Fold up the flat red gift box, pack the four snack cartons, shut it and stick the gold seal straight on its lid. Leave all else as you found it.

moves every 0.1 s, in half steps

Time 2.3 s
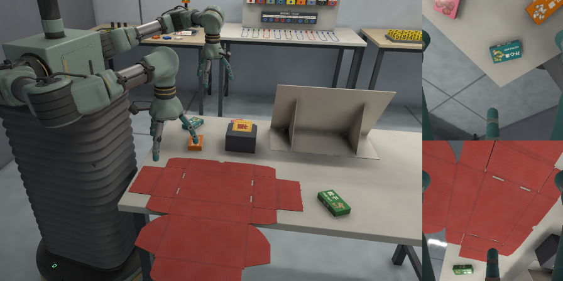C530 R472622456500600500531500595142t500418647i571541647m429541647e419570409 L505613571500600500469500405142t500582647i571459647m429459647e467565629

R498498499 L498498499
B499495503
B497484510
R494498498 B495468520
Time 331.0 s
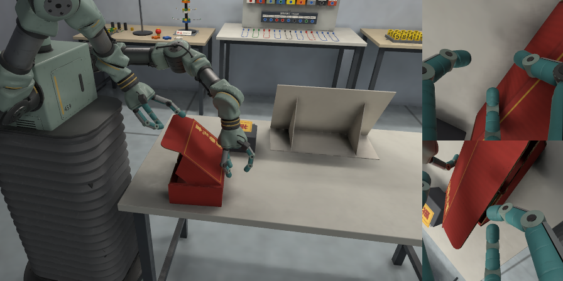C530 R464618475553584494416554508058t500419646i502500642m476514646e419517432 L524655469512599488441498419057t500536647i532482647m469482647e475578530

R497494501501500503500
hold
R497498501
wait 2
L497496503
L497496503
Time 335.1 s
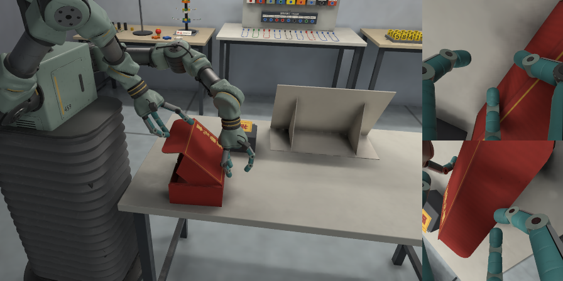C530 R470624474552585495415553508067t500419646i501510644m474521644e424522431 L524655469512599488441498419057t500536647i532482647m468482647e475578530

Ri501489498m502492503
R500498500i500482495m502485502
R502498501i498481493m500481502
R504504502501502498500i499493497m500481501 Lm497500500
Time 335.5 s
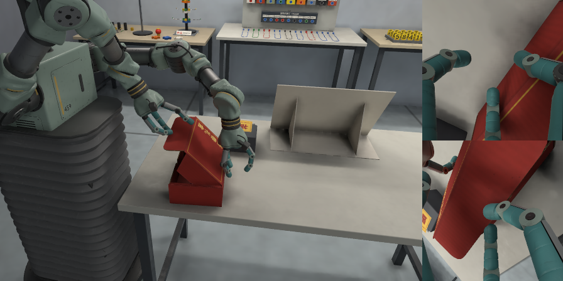C530 R470624474552585495415552508061t500419646i502493639m474509646e424522431 L524655469512599488441498419057t500536647i532482647m468482647e475578530

R501516503i500504501m502486501
R499526502i501516506m503494501
R497532503i505521509m505501499
R499534502i508522509m505508497
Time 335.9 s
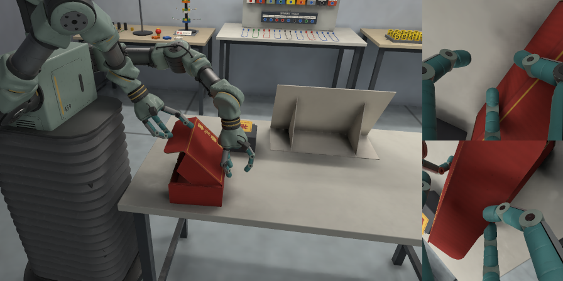C530 R470628474553585495416553508058t500419646i500498641m475514650e427525432 L524655469512599488441498419057t500536647i532482647m468482647e475578530

R502538501i510524509m499513497 Lm497501499
R504540500i510523508m495510497e530532510
R507542499 Lm497501500
R512540498i499484497m501484499
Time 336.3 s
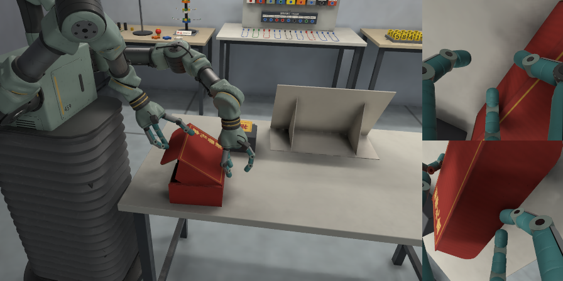C530 R471634474552585495415553508077t500419646i503517646m473530647e431529434 L524655469512599488441498419057t500536647i532482647m469482646e475578530

R519538497i493478492m507477498
R525532497499500502500i491478491
R527528498500500511500m506488498e524540478
R527520498502500522500m503493499e521542461
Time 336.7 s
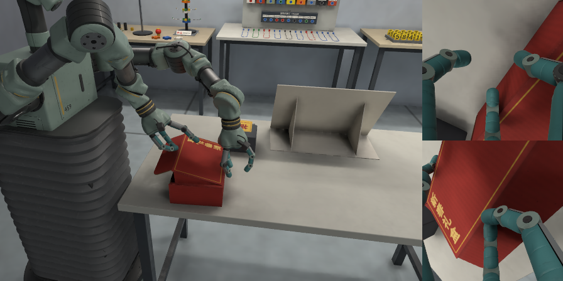C530 R475640474550587495414550508057t500419646i496495638m480507645e436534433 L524655469512599488441498419057t500536647i532482647m468482646e475578530

R522514498502500527500e517540455
hold
R504502500501500509500m499499500 Lm498501500
R497498501
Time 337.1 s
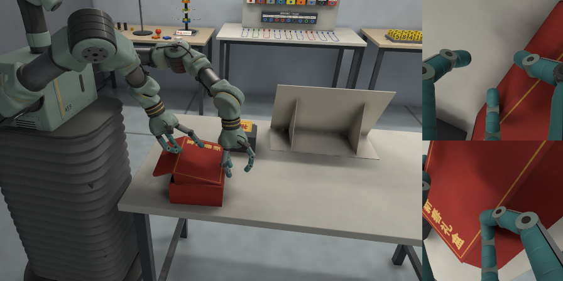C530 R477642474540591496409540509056t500419646i495495637m481504644e437539428 L524655469512599489441498419057t500536647i532482647m468482646e475578530

hold
hold
R494496500499500493500 Lm499501501
R489494500499500487500
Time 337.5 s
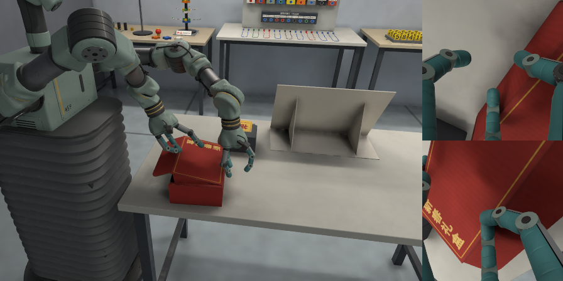C530 R477642474541591496409541509056t500419646i495495637m481504644e437539428 L524655469512599488441498419058t500536647i532482647m468482647e475578530

R494496500500500496500 Lm500501501
R506500500502500516500e507522477
R518504499503500534500 Lm501501500
R525508497504500543500
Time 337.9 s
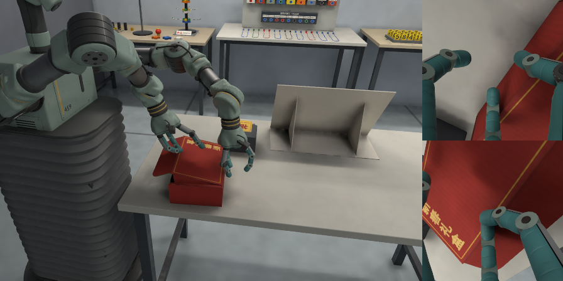C530 R478642473533594496406534509056t500419646i495495637m480504644e438541426 L524655469512599488441498419057t500536647i532482647m468482647e475578530

R518506499505500535500 Lm500501499
hold
Lm500499499
R497500501499500502500 Lm500499500
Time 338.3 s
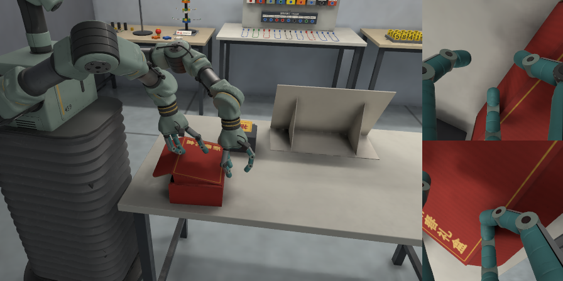C530 R480643473522598498403522510056t500419646i495495637m481503643e439544424 L524655469512599488441498419057t500536647i532482647m469483646e475578530

hold
hold
hold
R497478501
R497458501
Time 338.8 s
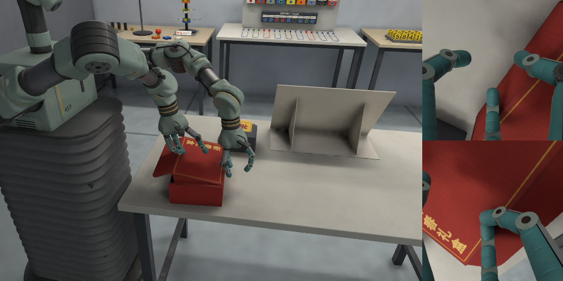C530 R479643473521598498403521510056t500419646i495495637m481503644e439544424 L524655469512599488441498419057t500536647i532482647m468482647e475578530

R497438501
R497438501
R497454501
hold
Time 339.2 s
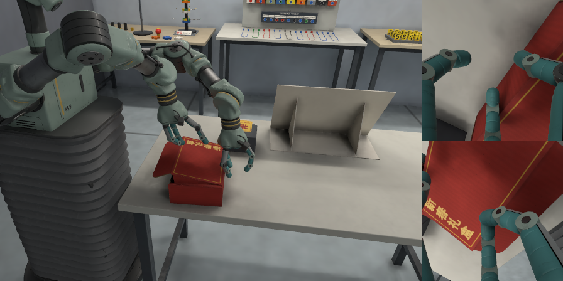C530 R479633473521598498403522510057t500419646i495495637m480504644e436539423 L524655469512599488441498419057t500536647i532482647m469482647e475578530

hold
hold
hold
hold
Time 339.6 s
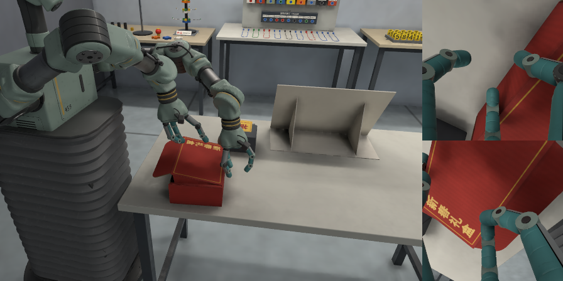C530 R479633473521598498403521510057t500419646i495495637m480504644e435539423 L524655469512599488441498419057t500536647i532482647m469482647e475578530

Rt500523502i532520510m481519503
Rt500518501i554534509m472524503
Rt500509500i554533509m463527502
Rt500489499i543526503m466521500
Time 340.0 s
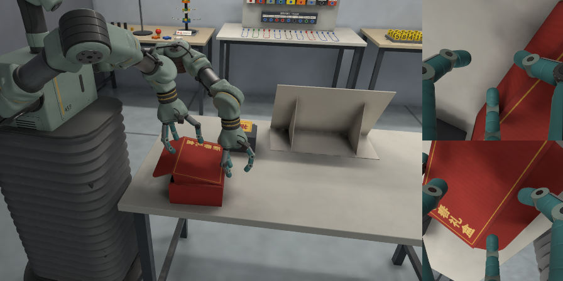C530 R479633473521598498403522510098t500434647i543525649m451528648e435539423 L524655469512599488441498419057t500536647i532482647m469482647e475578530

Rt500482499i534520498m476514499
Rt500487499m488508499
Ri513508497m492505499
Rt500498500
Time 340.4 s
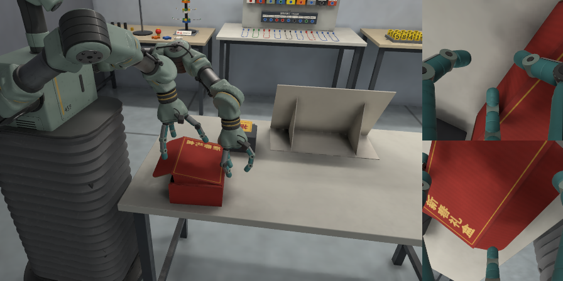C530 R479633473521598498403522510142t500419647i569540647m431540647e435539423 L524655469512599488441498419057t500536647i532482647m469482647e475578530

Rt500499500
Rt500499500
R497498501502508496500i501500500
R497496503507530488500
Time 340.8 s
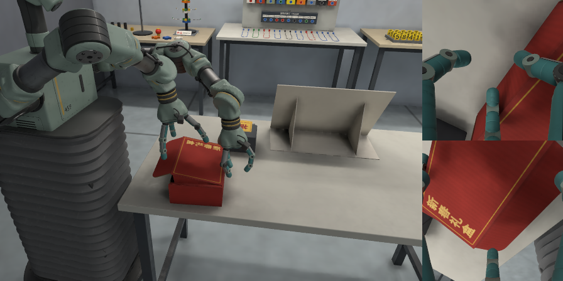C530 R479633473522597498403522512142t500418647i571541646m429541647e435539423 L524655469512599488441498419057t500536647i532482647m469482647e475578530

R494494504513550479500
R488492504517564475500
R482492501522568474500
R477492497524570473500
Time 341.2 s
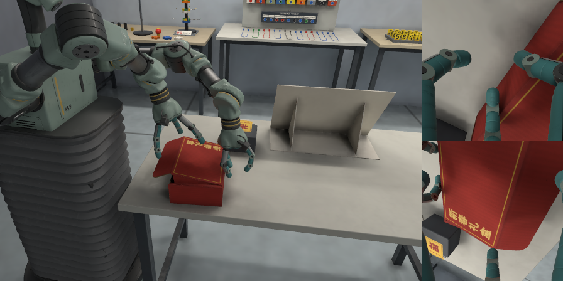C530 R478632474535594497418532547142t500418647i571541646m429541647e434536423 L524655469512599488441498419057t500536647i532482647m469482647e475578530

R472492495527568472500
R466492492529568473500 L494496504
R463500491530564474500 L491496505500498500500
R463514491530560474500e520542474 L489494506
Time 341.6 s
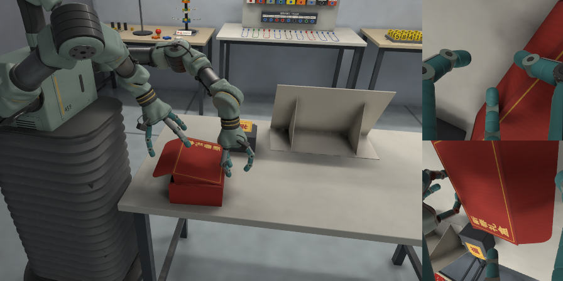C530 R473631472548588496447533579142t500418647i571541646m429541647e433536421 L524655469512599488441498419057t500536647i532482647m469482647e475578531

R466532492528550479500e534570471 L489494506498496499500
R482548497519532486500e544588473
R494558498509516493500e543594479
R504564500e540594482
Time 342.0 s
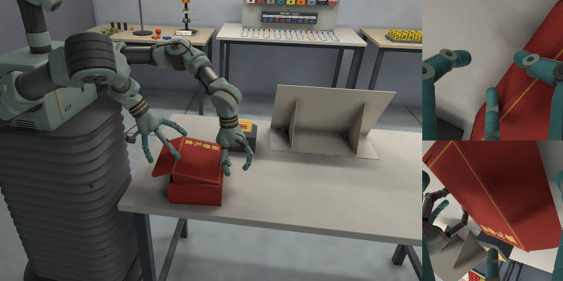C530 R471639471554584495465527590142t500418647i571541646m429541647e439548417 L523654470513598488443497418057t500536647i532482647m469482647e475577533

R507556499501502498500e530584484
R511534500e518562482
R515512500e508538486
R517498501 Lm499501500
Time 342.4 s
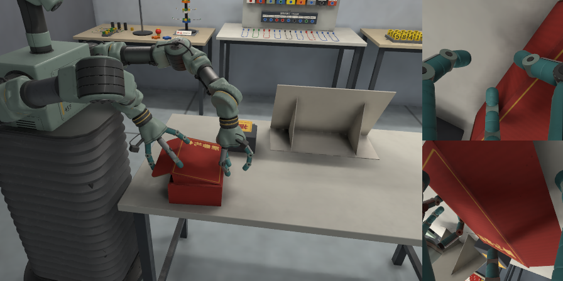C530 R473645471554584495466527590142t500418647i571541646m429541647e443559415 L523654470513598488443497418057t500536647i532482647m469482647e475577533

R515498500499500497500
R511504500500500496500 Lm498501500
R509510499499500493500
R511510500499500491500
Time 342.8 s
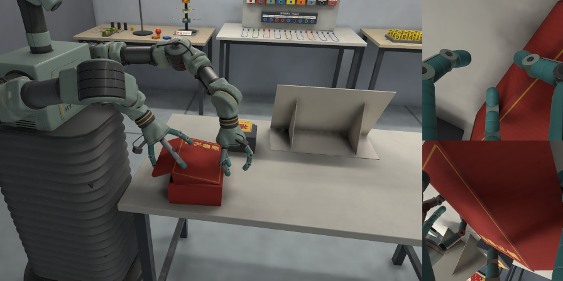C530 R476646471556582495467528590142t500418647i572541646m429541647e443560415 L523654470513598488442497418057t500536647i532482647m469482647e475577533

R515506500499500491500
R520502498
R522498498500500496500
R516496498500500496500i496499502
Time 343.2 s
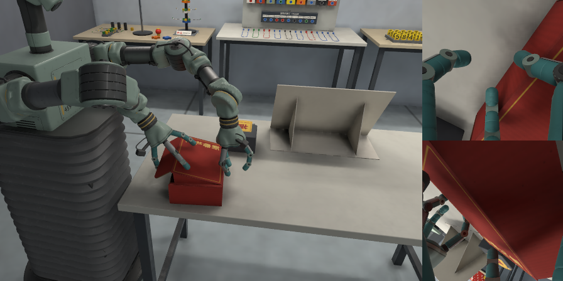C530 R478647471559581495468530590142t500418647i574542645m429541647e444562415 L523654470513598488442497418057t500536647i532482647m470481647e475577533

R509496499i495498502
Ri494498503 Lm497502500
Ri493497503
Ri493497503
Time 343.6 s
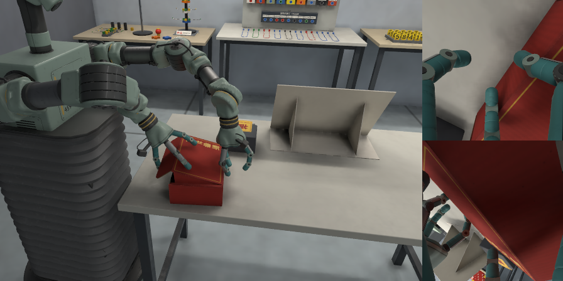C530 R479647470560580495468530590142t500418647i574542645m429541647e444562415 L523654470513598488442497418056t500536647i532482647m470481647e475577533

Ri493497504 Lm496502500
Ri493497504 Lm496503500
Ri493497504
Ri492497503
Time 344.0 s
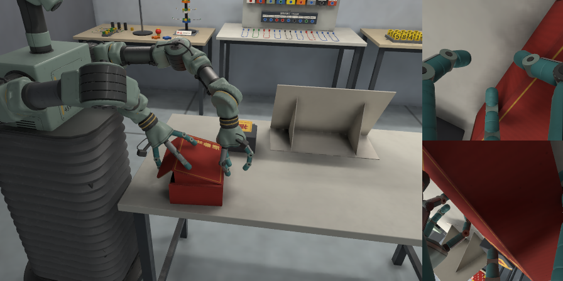C530 R479647470560580495468530590142t500418647i572541647m429541647e444562415 L523654470513598488442497418057t500536647i532482647m470481646e475577533

Lm496503500
Lm495503500
R504486500500498500500i494498502
R507476499500496500500
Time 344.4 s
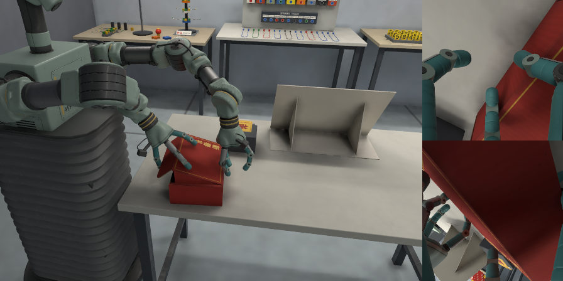C530 R479646470559580495467530590142t500418647i570541647m429541647e444562415 L523654470513598488442497419057t500536647i532482647m469482646e475577533

R513468499i495498502 Lm495503500
R520468500500498500500
R524468499i496498502
R529470499501500503500i497498501e490484492
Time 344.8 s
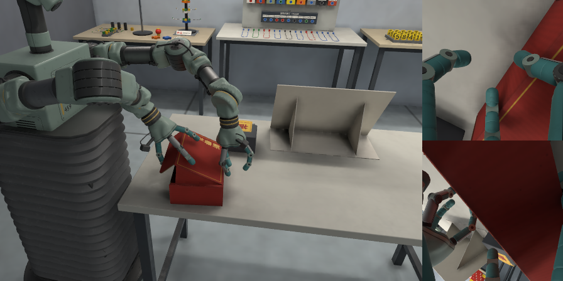C530 R482642470559581496466530589142t500418647i570541647m429541647e442559413 L523654470513598488442498419057t500536647i532482647m469482646e475577533

R529470499501500503500
R529472499501500503500 Lm495504501
R529472499501500503500
R529472499500500504500
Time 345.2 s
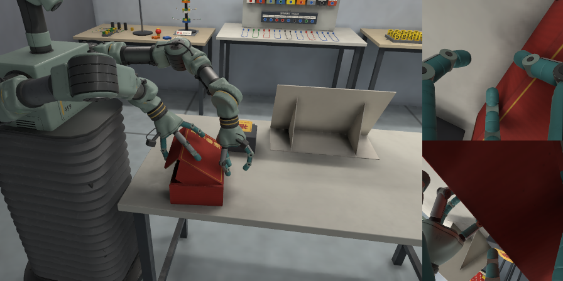C530 R487638470557582496465528589142t500418647i571541646m429541647e440557412 L523654470513598488442498419057t500536647i532482647m469482647e475577533

R532476500 L494498500
R535484499500500504500
R537492500500500504500
R539498499500500504500i496498503 Lm496504499
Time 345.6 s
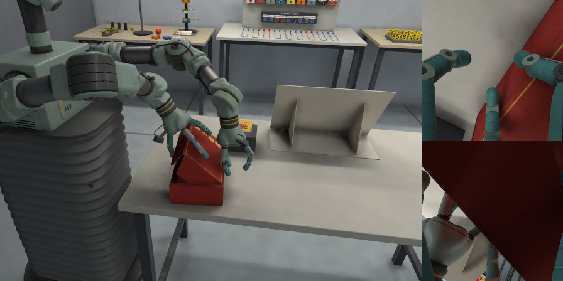C530 R492636469554584496464527589142t500418647i571541646m429541647e440556411 L523654470513598488442498419057t500536647i532482647m468482647e475577533

R539502499
R538502498
R535502499500500500500e509512510
R533502499e509510510 Lm496504500
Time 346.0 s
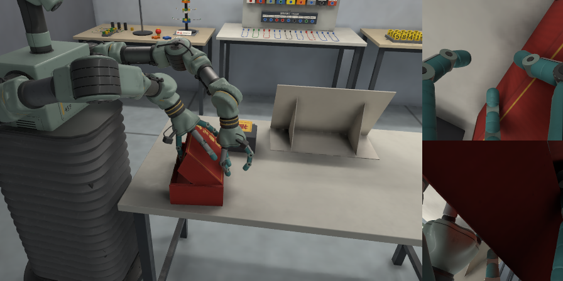C530 R499637469553585496464527589142t500418647i571541647m429541647e441558412 L523654470513598488442498419057t500536647i532482647m468482646e475577533

R526502500
Lm497504500
Ri496498501
hold
hold
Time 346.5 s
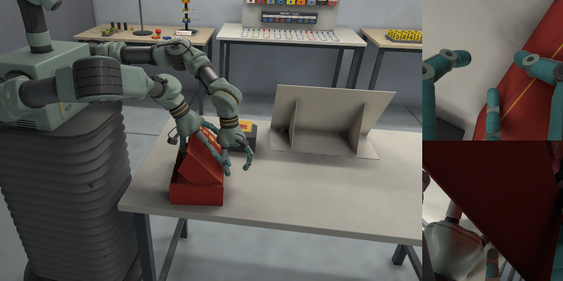C530 R501637469552585496464527589142t500418647i569540648m429541647e442558413 L523654470513598488442497419057t500536647i532482647m468483646e475577533

R484496502501496498500t500508500i500500499m506496500 Lm498503500
R469496502501494498500t500512500i501501499m510494500
R456494501t500512500m510494500
R454496500500498496500t500509499m509495499
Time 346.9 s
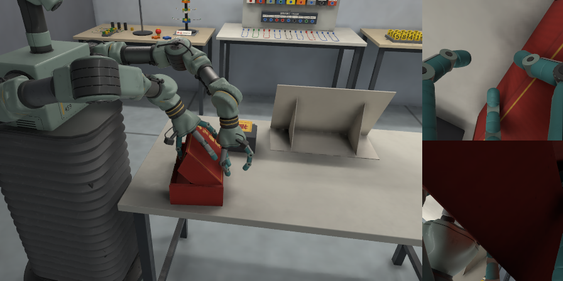C530 R498637469553585498462527588134t500429647i571541646m438535647e441558412 L523654470513598488442497418057t500536647i532482647m468483646e475577533

R456496501500500494500t500506500i500500501m509495500 Lm499502501
R460500503500500496500t500505500m504498500
R473508502500500511500t500505500m504498500
R487514501501500524500t500505500m503499500
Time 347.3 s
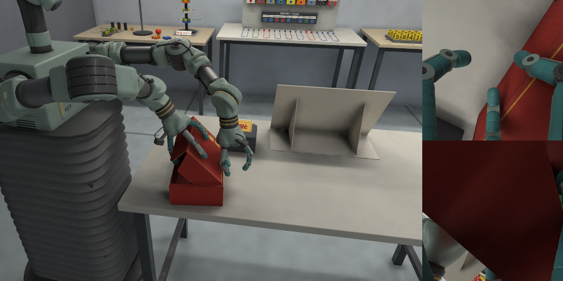C530 R491637469554584498462527588124t500436647i572542647m445532647e440557410 L523654470513598488442497418057t500536647i532482647m468483647e475577532

R497516501501500529500t500500501i495497502m504498500e506508507 Lm500501500
R497516501502500527500t500498502i490494504m508496501
R497516501500500522500t500499501 Lm500501499
R496516500500500520500m509498501
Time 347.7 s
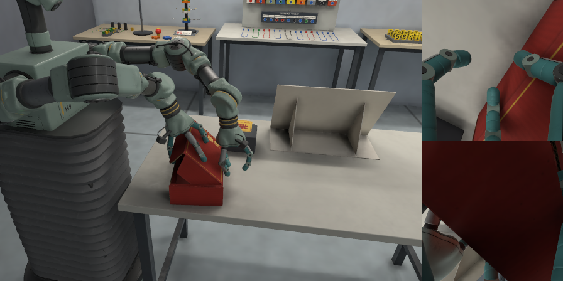C530 R491639469542591498458521588122t500433647i569539648m445528647e440557411 L523654470513598488442497418057t500536647i532482647m469483647e475577532

R496516500501500518500t500504501i491495503m510498501
R496516498501500518500t500507500i489494502m512497500 Lm499500500
R494514498501500518500t500508500i488494502m513496500
R494514500499500517500t500508500i488493502m514495500
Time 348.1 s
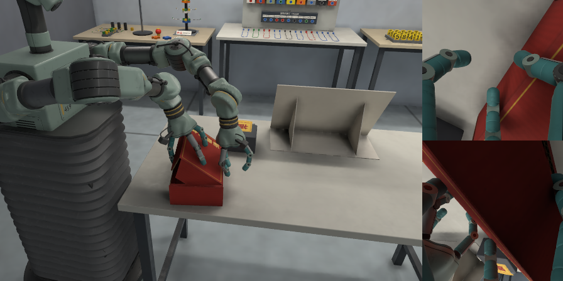C530 R490641469534594499457517589114t500436647i563536649m447526646e441559412 L523654470513598488442497418057t500536647i532482647m469483646e475577532

R494516500499500519500t500509501i488493502m516495500
R494516500499500519500t500510501i487492502m518494500
R492516499500500522500t500511500i485492501m519493499 Lm499500500
R492512499499500517500i489494500m514496499
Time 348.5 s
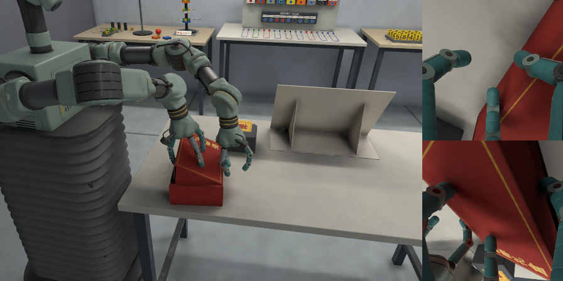C530 R489643469527596499455513589099t500444648i557533650m455523647e442561413 L523654470513598488442497418057t500536647i532482647m469483647e475577532

R489510500500500515500t500506499i489493499m514496498
R489508500499500513500t500507499i488493499m515495498 Lm500499500
R492506499t500509498i486491498m517494497
Rt500513498i482489497m520493496
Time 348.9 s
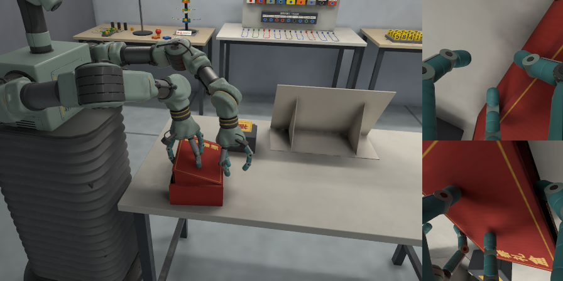C530 R488645470519598500455509589082t500452646i550529649m462517645e443562413 L523654470513598488443497418057t500536647i532482647m469482647e475577532

Ri485491497m516495497
Rt500505500i490494498m511498499
Rt500500501i495497499m504502501
R498504499498500504500t500498501i497499500m501504502
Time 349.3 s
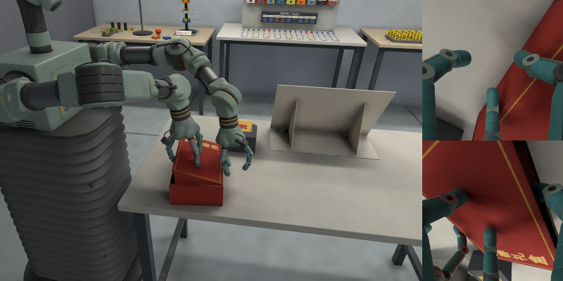C530 R488645470519598500455509589070t500458646i547527647m470513644e443562413 L523654470513598488443497418057t500536647i532482647m469482647e475577532

Rt500497501i498499500m500504502
Rt500496501i498499500m499505502
Rt500496500i497498500m498505502
Rt500490500i494496500m481515502
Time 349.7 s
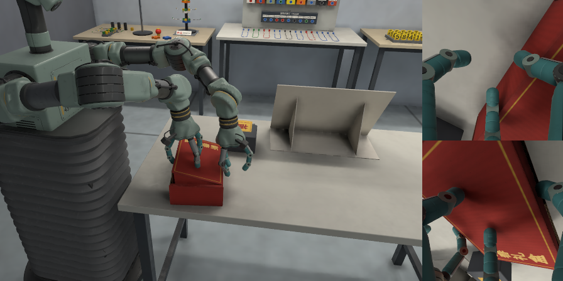C530 R488645469518598500455508589077t500455647i552531647m469514645e443562413 L523654470513598488443497418057t500536647i532482647m469482647e475577532

Rt500485500i498498500m472521501
R499502502m470523499
Rm478517496
Ri498498500m498502499
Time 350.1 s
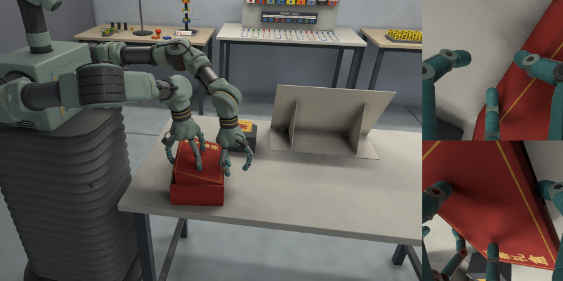C530 R488645469517599499455508589108t500441647i552530647m443534646e443562414 L523654470513598488443497418057t500536647i532482647m469482647e475577532

R496496500t500497500i500499500m505496501
R493494501m508494502
R488490502i500500499m505496501 Lm499501500
R484484502i500501500
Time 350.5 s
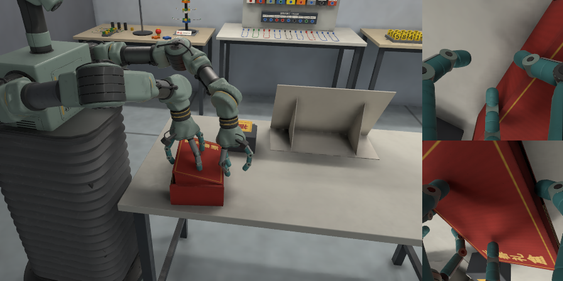C530 R487645469517599499455509589108t500438647i552530647m445532646e443562413 L523654470513598488443497418057t500536647i532482647m469482647e475577533

R478480502i501501500
R471480503499500502500
R465482505500500504500
R461484505500500506500
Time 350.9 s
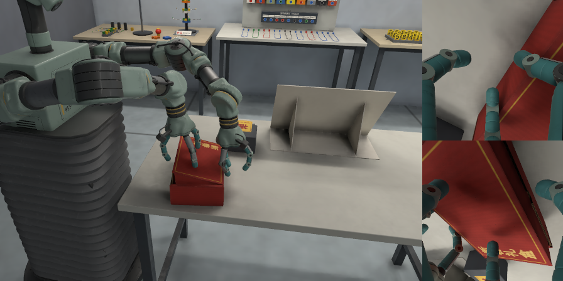C530 R483642470516599499454508589108t500438647i553531646m446532646e442559413 L523654470513598488443497418057t500536647i532482647m469482647e475577533

R461486505501500507500
R461490505500500506500
R467498506500500506500
R472508504500500506500
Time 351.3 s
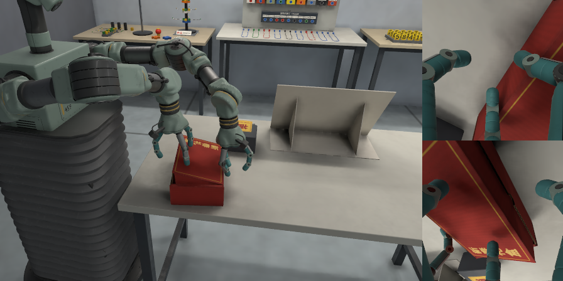C530 R477641471513599499454506589108t500438647i553531646m446532646e441558412 L523654470513598488442497418057t500536647i532482647m469482647e475577533

R481516503
R488522502500500504500
R493524501
R496528500500500504500
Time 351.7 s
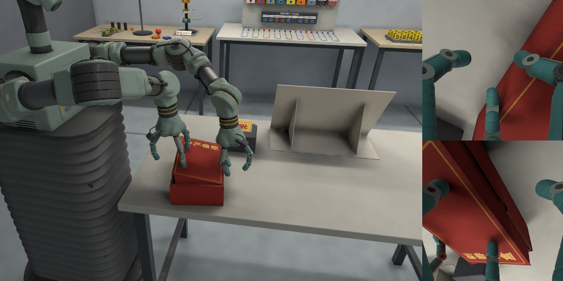C530 R475644471510599500454505589108t500438647i553531646m446531646e442560411 L523654470513598488442497418057t500536647i532482647m469482646e475577533

R497528501
R497528501
R497526501499500502500m501499501
R497528501498500504500
